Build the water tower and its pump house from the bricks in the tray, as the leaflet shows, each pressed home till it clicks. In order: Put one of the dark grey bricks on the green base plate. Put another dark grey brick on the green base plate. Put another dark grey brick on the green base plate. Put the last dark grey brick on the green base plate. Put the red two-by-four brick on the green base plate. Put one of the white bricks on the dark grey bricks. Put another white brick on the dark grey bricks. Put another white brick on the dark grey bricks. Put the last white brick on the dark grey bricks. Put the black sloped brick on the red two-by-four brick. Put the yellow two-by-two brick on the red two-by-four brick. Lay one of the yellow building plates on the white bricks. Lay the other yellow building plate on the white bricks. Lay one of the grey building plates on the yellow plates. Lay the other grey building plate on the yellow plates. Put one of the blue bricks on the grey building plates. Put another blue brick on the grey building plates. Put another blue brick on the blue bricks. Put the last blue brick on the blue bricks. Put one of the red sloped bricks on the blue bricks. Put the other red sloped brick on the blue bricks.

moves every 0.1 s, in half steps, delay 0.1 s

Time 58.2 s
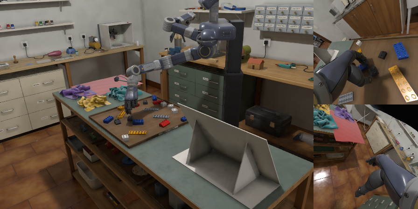C523 R541599837500600500401500513096t515488623i521606624m504606625r487607622l472604602e521556782 L451659605500600500510500599043t515482624i524425625m506424625r490460566l479461559e511609687

L499524496
L499548496
L501552496502500498500
L502540498t500496500i500504500m500504500
L502522500t500495500i500505500m500505500
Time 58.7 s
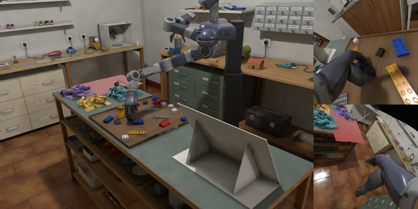C523 R541599837500600500401500513096t515488623i521606624m504606625r487607622l472604602e521556782 L450668605501600500510500599042t515482624i524425625m506425625r490460566l479461559e512614684

Li500505500m500505500
L502498500500500502500t500496500i500505500m500505500
Lt500497500i500505500m500505500
Lt500496500i500505500m500505500
Lt500501500i500503500m500502500
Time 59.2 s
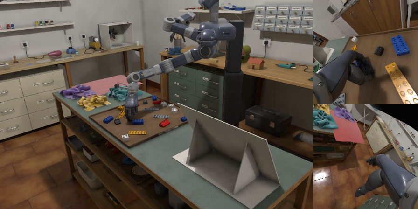C523 R541599837500600500401500513096t515488623i521606624m504606625r487607622l472604602e521556782 L451669605500600500510500599029t515477624i524433626m506432625r490460566l479461559e512614684

Lt501490498i499504499m500504499r500500499l500500499
Lt502479494i498509497m500508496r500500497l500500497
Lt503470491i498513496m499512495l501500497
L502496500t502473491r500500497
L506474497t502472491i499514496m499513495r500500497l501499497
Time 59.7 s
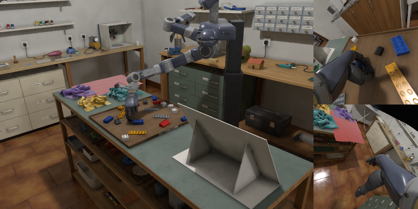C523 R541599837500600500401500513096t515488623i521606624m504606625r487607622l472604602e521556782 L451669605500600500510500599026t515474624i523434625m506433625r490460563l479461557e512614684

L515450491e494476509
L544442475500496500500r500500497e495474515
L578450459500494500500r500499497l500500498e499482514
L602470446500494500500e505494513
L613486438500494500500e502502502
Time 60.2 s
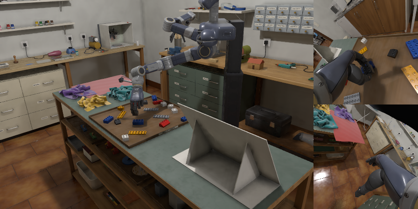C523 R541599837500600500401500513096t515488623i521606624m504606625r487607622l472604602e521556782 L465657597500600500507500600026t515475624i524434625m506433625r490459558l479460553e512609688

L616498435500492498500r500499498l500499498e499506492
L616500435500490498500e493504483
L616500435500490500500e489504474
L616500437500492500500r500499499l500499499e485504464
L616500437500492498500e483506454
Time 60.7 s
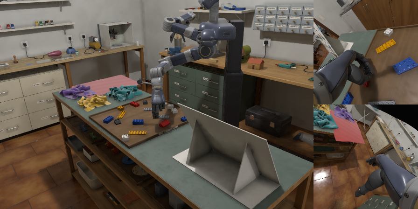C523 R541599837500600500401500513096t515488623i521606624m504606625r487607622l472604602e521556782 L496657580500600500499500600026t515475624i524434625m506433625r490458556l478459551e510610682

L616500437500490498500e481508443
L614500438500490500500e483510432
L614500438500490500500e485512421
L616500437500490500500e489512410
L616500437498490500500e496514403
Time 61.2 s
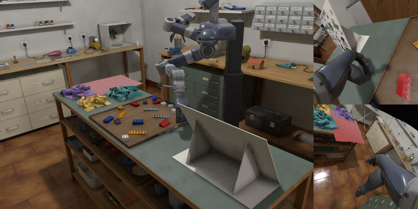C523 R541599837500600500401500513096t515488623i521606624m504606625r487607622l472604602e521556782 L528657563500600501490499599026t515475624i524434625m506433625r490458556l478458551e505613662

L614498438498492500500e505512395
L616498437500492500500e514510388
L616500437500490500500e524510388
L614500438498490498500e532504390
L615500440498492500500
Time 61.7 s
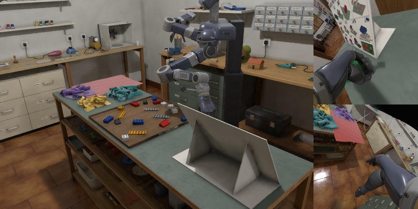C523 R541598837500600500401500513096t515488623i521606624m504606625r487607622l472604602e521556782 L559657546500600501481500598026t515475624i524434625m506433625r490458556l478458551e510615631

L615498440498492500500
L617500439500490500500e562494397
L615500440500492500500e567488404
L606506446498494498500e568492420
L591512452498494498500
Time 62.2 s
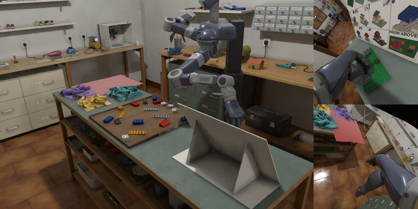C523 R541598837500600500401500513096t515488623i521606624m504606625r487607622l472604602e521556782 L589658530500600501475499597026t515475624i524434625m506433625r490458556l478458551e527613604

L563522466
L537530481498496500500
L517530493
L506522499
L502518500
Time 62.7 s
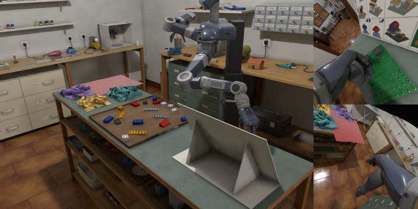C523 R541598837500600500401500513096t515488623i521606624m504606625r487607622l472604602e521556782 L599665524500600500472500596026t515475624i524434625m506433625r490458556l478458551e535616599

L500514500
hold
hold
L502500502
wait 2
Lt504472490i497515495r499499500
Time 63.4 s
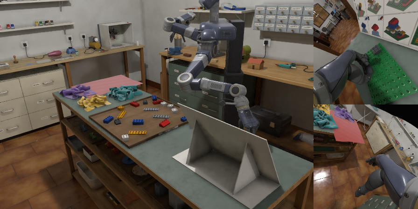C523 R541598837500600500401500513096t515488623i521606624m504606625r487607622l472604602e521556782 L599667524500600500472500596026t515475624i524434625m506433625r490458556l478458551e536617599

L502498502
hold
L500498502
hold
hold
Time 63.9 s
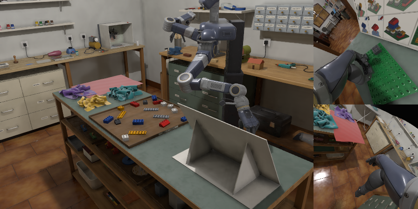C523 R541598837500600500401500513096t515488623i521606624m504606625r487607622l472604602e521556782 L599666524500600500472500596026t515474624i523434625m506434625r490457556l478458551e535617599

hold
L504504501499502504500
L506508501499504506500
L506510501
L504510501t502473491m500512496
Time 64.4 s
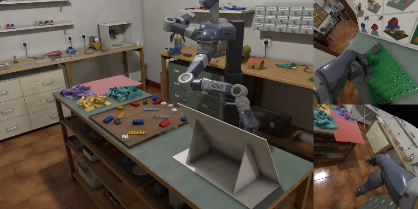C523 R541598837500600500401500513096t515488623i521606624m504606625r487607622l472604602e521556782 L599668524498600500474500597026t515474624i523434625m506434625r490457556l478458551e537617599

L502514502
L500516502e498502502
L500522502e498504502
L502526502e501508504
L502524502
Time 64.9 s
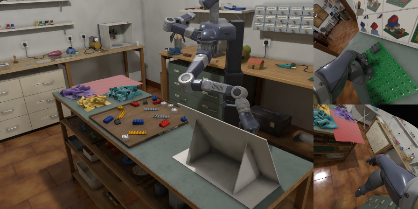C523 R541599838500600500401500513096t515488623i521606624m504606625r487607622l472604602e521556782 L599670524498600498474501596026t515474624i523434625m506434625r490457556l478458551e537618599

Li499514496m500513495
hold
hold
L500510502
L500500502t501479494i499511497m499510497
L500500502t500493499i500504499m500504499
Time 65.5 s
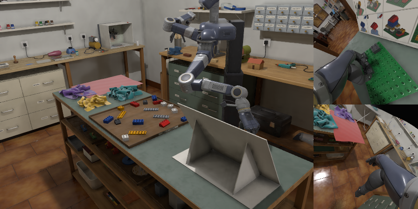C523 R541599837500600500401500513096t515488623i521606624m504606625r487607622l472604602e521556782 L599669525498600499474500596026t516474624i523434625m507434625r490457556l478458551e537618599

L500500502500500500500t500501500i500499500m500499500
Lt500502500i500498500m500498500
Lt500503500i500497500m500497500
Lt500504500i500496500m500496500
Lt500504500i500495500m500495500r500502503l500501504
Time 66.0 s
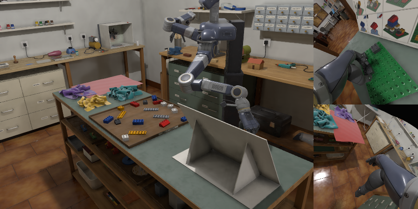C523 R541598837500600500401500513096t515488623i521606624m504606625r487607622l472604602e521556782 L599669525498600499474500596034t516478624i524430625m507430625r490457556l478458551e537618599

Lt500502500r501503504l500501503
Lr500502507l501502506
Ll500500503
L502494502r500500504l500499503
L499472504l500500502
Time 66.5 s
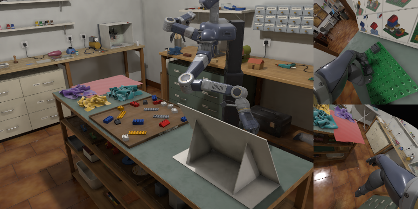C523 R541598837500600500401500513096t515488623i521606624m504606625r487607622l472604602e521556782 L599669525498600499474500596039t515480624i524426625m507426625r490460564l478459557e537618599

L490448514t500502500i500498500m500498500r500500502
L463446543500502500500r500500502e452482525
L434456573l501500501
L418474593l501500501
L413490600502502500500e422512602
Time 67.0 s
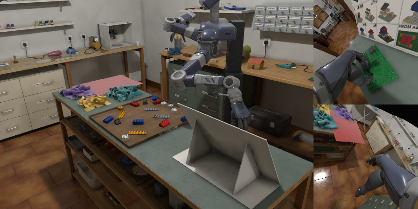C523 R541598837500600500401500513096t515488623i521606624m504606625r487607622l472604602e521556781 L586658538498600499474501597043t515482624i524424626m507424625r490460566l479460559e523616610

L411500602l500501501e428508617
L411502602502502502500e435504630
L414500604502504500500e445496643
L412500604e458484656
L409500602502502502500e472472666
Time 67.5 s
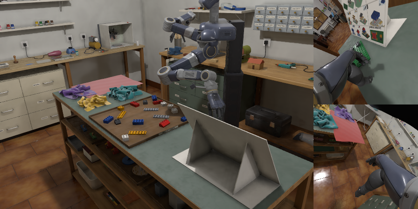C523 R541598837500600500401500513096t515488623i521606624m504606625r487607622l472604602e521556782 L562657566499600499477501597043t515482624i524424626m507424625r490460566l478461560e506616647

L411502602502502502500e492458672
L411502602502504500500e510440675
L411500600
L411500600502502500500
L411500600502504500500
